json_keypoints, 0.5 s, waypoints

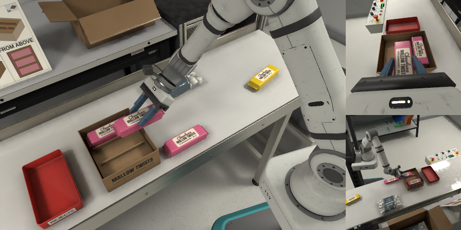R 467 -371 151, 76 21 -61, 26 -97 0, 51. Base. Camera 485 198 784, -15 -64 -75, -96 28 -5
{"arm": {"points": [376.0, -395.5, 225.2, 458.1, -336.1, 151.6, 476.7, -405.0, 151.3]}, "base": [0.0, 0.0, 0.000]}

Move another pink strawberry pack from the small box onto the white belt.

{"arm": {"points": [267.3, -419.5, 188.5, 349.5, -361.6, 114.8, 367.3, -426.7, 114.4]}, "base": [0.4, 0.0, 0.000]}
